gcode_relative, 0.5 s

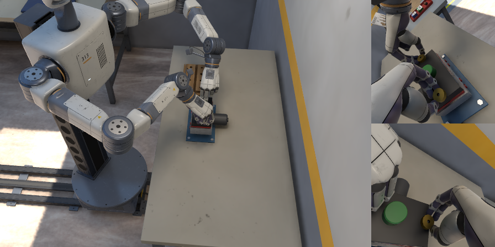R 550 90 104, 1 1 -100, 99 12 1, 9, tips 3 35 122, 23 60 124, 6 58 123, -10 41 57, -22 41 51. L 503 219 104, 1 0 -100, -29 96 0, 10, tips 9 -35 122, 23 -64 125, 6 -55 123, -10 -42 56, -22 -41 51. Base. Camera 877 -721 1144, -28 57 -77, 89 45 0

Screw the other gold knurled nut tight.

T1 G91 G1 X0.0 Y-0.2 Z0.2 A0.1 B-0.4 C-23.5 S14.0
T1 M100 (thumb) 4.0 -2.9 1.5
T1 M100 (index) 0.8 1.0 0.8
T1 M100 (middle) -0.3 1.8 0.9
T1 M100 (ring) 0.4 -0.9 9.2
T1 M100 (little) 0.7 -2.0 8.5
T2 G91 G1 X-0.4 Y-1.6 Z1.2 A-0.1 B0.1 C-23.7 S0.5
T2 M100 (thumb) 6.5 -8.2 -2.6
T2 M100 (index) -0.1 5.1 -1.7
T2 M100 (middle) -1.0 5.5 -2.0
